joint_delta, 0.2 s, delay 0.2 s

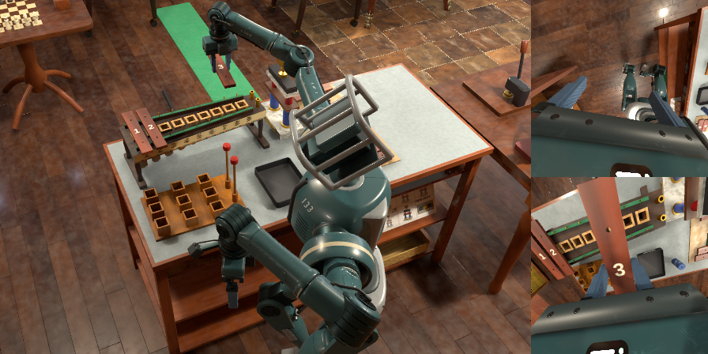R joints -38 113 50 53 -81 108 49, 404 -622 403, 1 0 -100, -93 -37 -1, 39. L joints 3 126 30 117 -43 98 -140, 290 296 460, 0 0 -100, 0 -100 0, 110. Torso joints 444. Base. Camera 221 1059 1577, 1 -70 -71, -100 -3 2

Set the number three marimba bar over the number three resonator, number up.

R502499500501498502500490 L502499500501501501501500 B599506549
